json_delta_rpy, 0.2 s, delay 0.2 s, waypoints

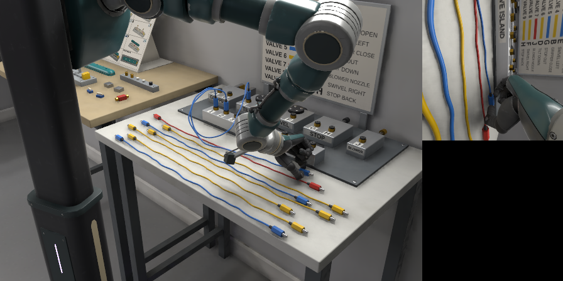R 291 -441 8, 10 -68 -73, 99 14 0, 10, tips 17 29 106, 17 65 108, 6 43 74, -10 41 66, -21 39 60. Base. Camera -656 -643 600, 79 39 -46, 43 -90 -2

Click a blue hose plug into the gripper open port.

{"arm": {"position": {"x": -3.4, "y": 0.9, "z": -0.2}, "rotation": {"roll": -0.2, "pitch": -0.1, "yaw": -4.2}, "thumb": {"thumb_x": 0.0, "thumb_y": -0.2, "thumb_z": 0.1}, "index": {"index_x": -0.3, "index_y": 0.0, "index_z": 0.0}, "middle": {"middle_x": -0.8, "middle_y": 0.3, "middle_z": 0.1}, "little": {"little_x": -0.1, "little_y": -0.2, "little_z": -0.2}}, "base": {"forward": 0.0, "left": -0.1, "turn_left": 0.0}}
